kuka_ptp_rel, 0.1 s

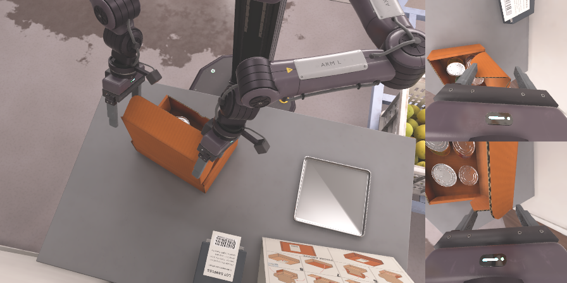R joints 116 37 -118 112 -61 -11 74, 545 -130 230, 46 5 -89, 89 -4 45, 88. L joints 94 42 -91 101 -68 -14 42, 580 122 229, 43 -17 -89, 86 -21 45, 84. Torso joints 768. Base. Camera 833 269 1119, -32 -17 -93, -42 91 -2

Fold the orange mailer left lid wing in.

R: PTP_REL {A1 -0.73, A2 1.43, A3 0.41, A4 -1.78, A5 1.72, A6 4.28, A7 -4.19}
R: GRIP(80.8)
L: PTP_REL {A1 -0.35, A2 -0.55, A3 0.42, A4 -2.80, A5 -0.12, A6 4.41, A7 -3.26}
L: GRIP(80.9)
